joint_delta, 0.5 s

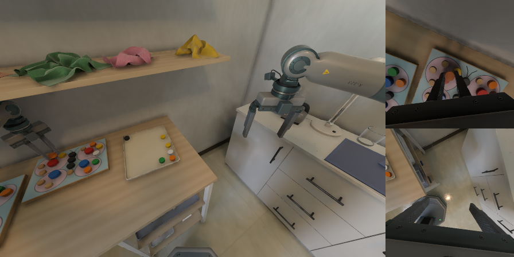R joints 106 53 -88 117 -75 98 -115, 515 -270 240, 0 0 -100, 0 -100 0, 128. L joints 66 74 -63 67 -97 92 -125, 541 722 63, -1 -1 -100, 90 -44 0, 31. Torso joints 631. Base. Camera 139 3 585, 76 1 -65, 1 -100 0

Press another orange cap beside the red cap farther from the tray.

L509482498420483491450470 B500500500
